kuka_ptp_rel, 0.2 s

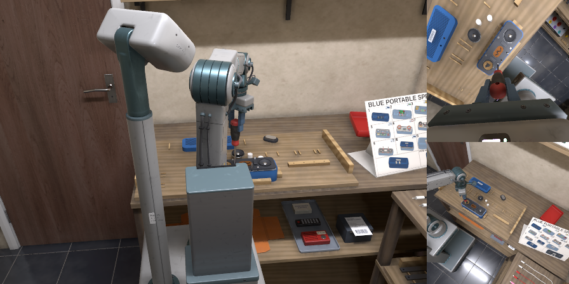R joints 1 -10 -18 115 -2 75 -150, 357 -115 259, -1 2 -100, -75 -66 -1, 31. Torso joints 412. Base. Camera -734 58 820, 87 -7 -49, -10 -99 -2

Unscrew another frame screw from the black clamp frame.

PTP_REL {A1 -0.01, A2 -0.12, A3 0.03, A4 -0.32, A5 -0.03, A6 0.42, A7 0.03}
GRIP(0.0)
